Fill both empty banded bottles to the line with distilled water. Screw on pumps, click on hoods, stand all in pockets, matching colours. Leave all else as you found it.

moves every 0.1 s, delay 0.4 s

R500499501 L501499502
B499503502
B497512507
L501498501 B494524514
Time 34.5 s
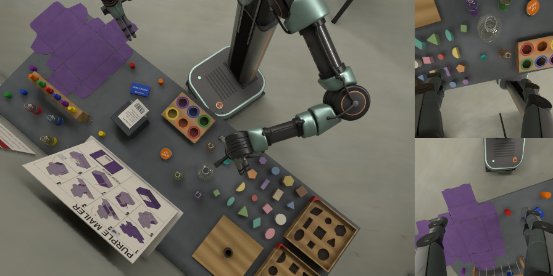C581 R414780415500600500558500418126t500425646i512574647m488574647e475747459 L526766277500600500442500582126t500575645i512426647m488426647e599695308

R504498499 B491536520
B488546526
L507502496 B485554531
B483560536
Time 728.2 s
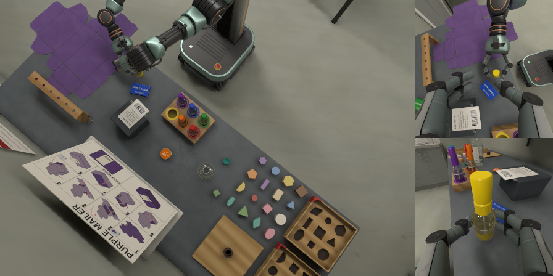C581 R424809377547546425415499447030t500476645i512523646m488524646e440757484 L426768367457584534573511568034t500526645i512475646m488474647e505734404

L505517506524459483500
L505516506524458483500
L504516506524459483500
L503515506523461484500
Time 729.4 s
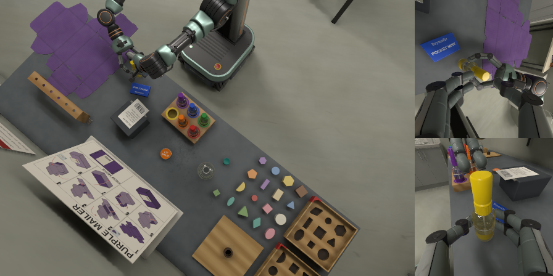C581 R424809377547546425415499447030t500476645i512523646m488524646e440757484 L428785373452579538438439548034t500526645i512475646m488474647e511744409

hold
hold
hold
hold
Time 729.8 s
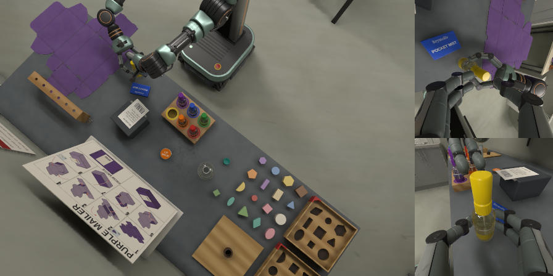C581 R424809377547546425415499447030t500476645i512523646m488524646e440757484 L428785373452579538437439548034t500526645i512475646m488474647e511744409

hold
hold
hold
hold
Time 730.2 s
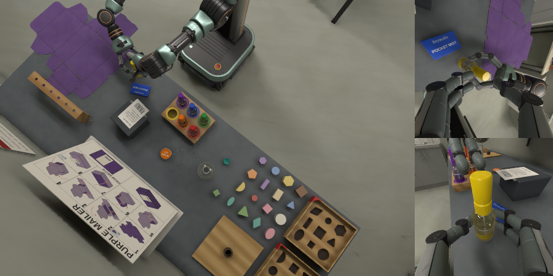C581 R424809377547546425415499447030t500476645i512523646m488524646e440757484 L428785373452579538437439548034t500526645i512475646m488474647e511744409

hold
hold
hold
R501500501
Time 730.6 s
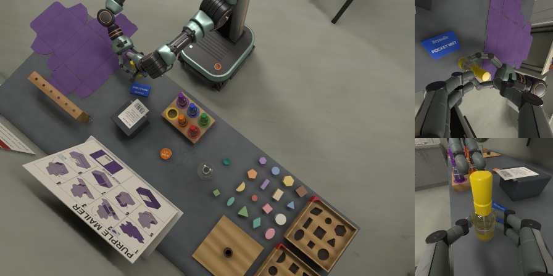C581 R424809377547546425415499447030t500476645i512523646m488524646e440757484 L428785373452579538437439548034t500526645i512475646m488474647e511744409

R501503501
R501504501
R500504501
R500504501
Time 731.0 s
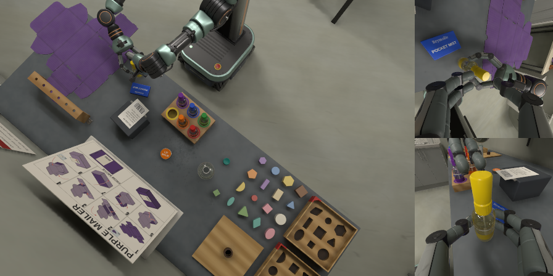C581 R424810377547546425415499447030t500476645i512523646m488524646e440757484 L428785373452579538437439548034t500526645i512475646m488474647e511744409

R501504502
R502504502
R501498502
hold
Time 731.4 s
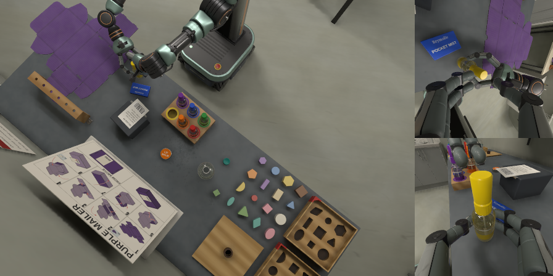C581 R423812377547546425415499447030t500476645i512523646m488524646e439756483 L428785373452579538437439548034t500526645i512475646m488474647e511744409

hold
hold
hold
hold
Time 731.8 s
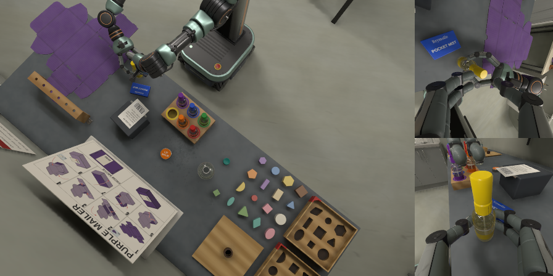C581 R423812377547546425415499447030t500476645i512523646m488524646e439756483 L428785373452579538437439548034t500526645i512475646m488474647e511744409

hold
hold
L501504500
R502499501 L502509500
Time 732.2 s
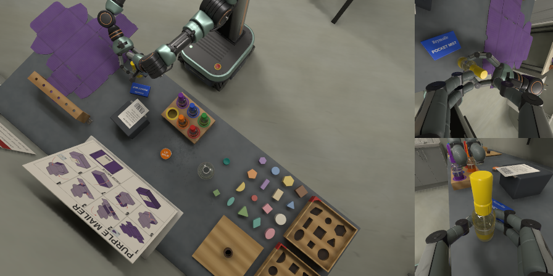C581 R423812377547546425415499447030t500476645i512523646m488524646e439756483 L428785373452579538437439548034t500526645i512475646m488474647e511744409

L502511500
L502510500
L501508500
L501507500
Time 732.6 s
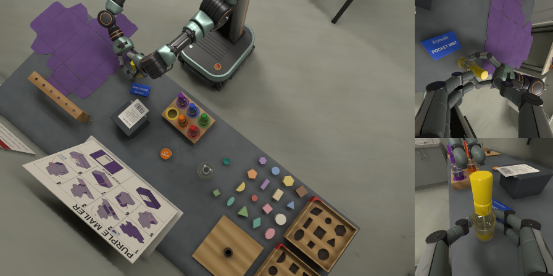C581 R424812377547546425415499447030t500476645i512523646m488524646e439756483 L429787373452579538437439548034t500526645i512475646m488474647e511744409

L501507501
L501506501
hold
hold
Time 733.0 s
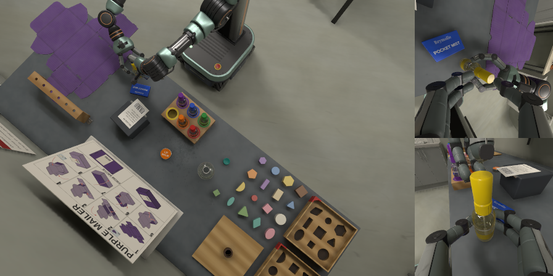C581 R424812377547546425415499447030t500476645i512523646m488524646e439756483 L429791372452579538437439548034t500526645i512475646m488474647e512744409

L501499501
hold
hold
hold
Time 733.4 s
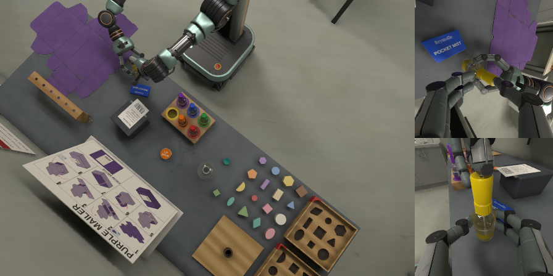C581 R424812377547546425415499447030t500476645i512523646m488524646e439756483 L429793372452579538437439548035t500526645i512475646m488474647e512744409

hold
hold
L501501501
L502503500
